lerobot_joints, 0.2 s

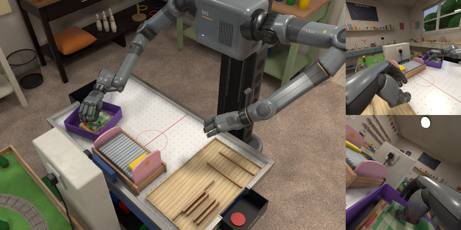R joints 16 48 -35 86 27 -5 24, 680 -266 64, 52 22 -82, 77 30 57, 33, tips 17 22 123, 26 72 124, 6 71 124, -15 71 121. L joints -28 106 -13 129 26 14 83, 436 231 177, -1 -59 -81, -93 30 -21, 24, tips 17 -26 124, 25 -67 125, 6 -67 124, -14 -67 121. Torso joints 631. Base. Camera 1136 751 1070, -50 -52 -69, -70 72 -4
{"right_j1.pos": 16.0, "right_j2.pos": 47.6, "right_j3.pos": -34.8, "right_j4.pos": 85.6, "right_j5.pos": 26.8, "right_j6.pos": -4.8, "right_j7.pos": 24.3, "right_grip.pos": 35, "right_thumb_x.pos": 16.8, "right_thumb_y.pos": 21.8, "right_thumb_z.pos": 123.3, "right_index_x.pos": 25.8, "right_index_y.pos": 71.5, "right_index_z.pos": 124.4, "right_middle_x.pos": 5.6, "right_middle_y.pos": 71.4, "right_middle_z.pos": 124.5, "right_ring_x.pos": -14.8, "right_ring_y.pos": 71.4, "right_ring_z.pos": 121.1, "left_j1.pos": -27.8, "left_j2.pos": 105.7, "left_j3.pos": -12.8, "left_j4.pos": 128.7, "left_j5.pos": 26.1, "left_j6.pos": 13.9, "left_j7.pos": 82.9, "left_grip.pos": 25, "left_thumb_x.pos": 17.3, "left_thumb_y.pos": -26.5, "left_thumb_z.pos": 123.8, "left_index_x.pos": 25.3, "left_index_y.pos": -67.0, "left_index_z.pos": 124.5, "left_middle_x.pos": 5.6, "left_middle_y.pos": -67.3, "left_middle_z.pos": 124.5, "left_ring_x.pos": -14.4, "left_ring_y.pos": -66.9, "left_ring_z.pos": 121.2, "t1.pos": 631.1, "forward.pos": 0.0, "left.pos": 0.0, "turn_left.pos": 0.0}

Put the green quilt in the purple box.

{"right_j1.pos": 17.0, "right_j2.pos": 46.6, "right_j3.pos": -35.0, "right_j4.pos": 84.1, "right_j5.pos": 26.7, "right_j6.pos": -4.4, "right_j7.pos": 23.9, "right_grip.pos": 35, "right_thumb_x.pos": 16.5, "right_thumb_y.pos": 21.4, "right_thumb_z.pos": 123.2, "right_index_x.pos": 25.6, "right_index_y.pos": 71.7, "right_index_z.pos": 124.4, "right_middle_x.pos": 5.6, "right_middle_y.pos": 72.5, "right_middle_z.pos": 124.1, "right_ring_x.pos": -15.2, "right_ring_y.pos": 71.4, "right_ring_z.pos": 121.1, "left_j1.pos": -27.7, "left_j2.pos": 105.7, "left_j3.pos": -12.9, "left_j4.pos": 128.7, "left_j5.pos": 26.1, "left_j6.pos": 13.9, "left_j7.pos": 82.9, "left_grip.pos": 25, "left_thumb_x.pos": 17.2, "left_thumb_y.pos": -26.6, "left_thumb_z.pos": 123.8, "left_index_x.pos": 25.1, "left_index_y.pos": -67.5, "left_index_z.pos": 124.8, "left_middle_x.pos": 5.6, "left_middle_y.pos": -67.2, "left_middle_z.pos": 124.4, "left_ring_x.pos": -14.8, "left_ring_y.pos": -67.0, "left_ring_z.pos": 121.3, "t1.pos": 631.1, "forward.pos": -0.1, "left.pos": 0.0, "turn_left.pos": 0.0}
